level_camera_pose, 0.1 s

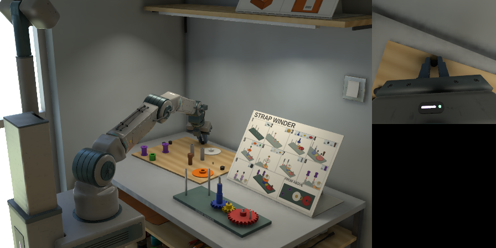R 76 765 2147, 21 86 47, 91 0 -41, 17. Base. Camera 793, 0 30 95, 100 1 0
R519691787521586547591500459017 B500500500

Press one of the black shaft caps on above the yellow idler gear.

R519691787521586547591500459000
